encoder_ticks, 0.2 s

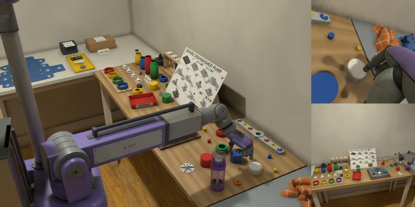R joints -13 86 136 -31 -65 61, 743 82 914, -1 1 -100, 77 -64 -1, 40, tips 15 7 122, 15 89 122, 6 36 87, -9 31 78, -18 32 70. Torso joints 662. Base. Camera 101 -940 1856, 23 84 -50, 96 -29 -5
1899,3023,136,1694,1307,2739,40,15,7,122,15,89,122,6,36,87,-9,31,78,-18,32,70,662,0,0,2048

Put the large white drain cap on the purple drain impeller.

1933,3013,173,1686,1324,2737,41,15,7,122,15,89,122,6,36,87,-9,31,77,-18,32,71,662,0,0,2048
